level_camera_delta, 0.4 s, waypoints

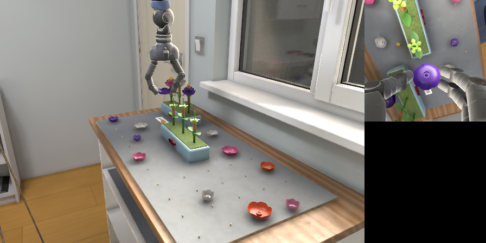R -68 272 1107, 0 100 1, -100 0 -8, 50, tips 0 -36 176, 15 37 178, -15 37 178. Base. Camera 469, 0 35 94, 100 0 0

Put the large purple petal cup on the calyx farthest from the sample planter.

R571458357499473500485t500507498i500495499m500495499 B500500500
